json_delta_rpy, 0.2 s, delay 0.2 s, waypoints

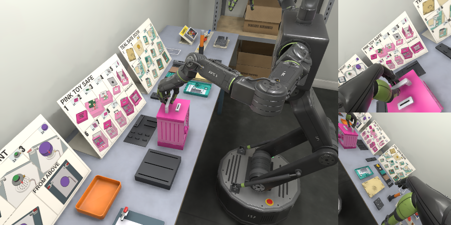R 300 -305 383, 1 0 -100, 92 39 1, 96, tips 15 -12 123, 21 106 124, 4 106 125, -13 107 122, -28 104 102. L 481 375 207, 0 2 -100, -99 -11 0, 7, tips 15 -35 124, 24 -57 126, 6 -57 125, -10 -43 56, -22 -41 52. Base. Camera 187 1210 880, 25 -73 -64, -95 -32 -1

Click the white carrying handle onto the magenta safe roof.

{"right": {"position": {"x": 0.6, "y": 0.4, "z": 0.0}, "rotation": {"roll": -0.2, "pitch": 0.3, "yaw": -0.1}}, "left": {"position": {"x": 0.1, "y": 0.2, "z": 4.2}, "rotation": {"roll": 0.0, "pitch": 0.2, "yaw": -0.8}, "grip": 0.27, "thumb": {"thumb_x": 0.3, "thumb_y": 11.8, "thumb_z": 0.3}, "index": {"index_x": 0.2, "index_y": -12.0, "index_z": 0.3}, "middle": {"middle_x": -0.4, "middle_y": -12.1, "middle_z": 0.2}, "ring": {"ring_x": -0.1, "ring_y": 0.3, "ring_z": 1.2}, "little": {"little_x": 0.4, "little_y": 0.0, "little_z": 0.7}}, "base": {"forward": 0.1, "left": 0.5, "turn_left": 0.0}}
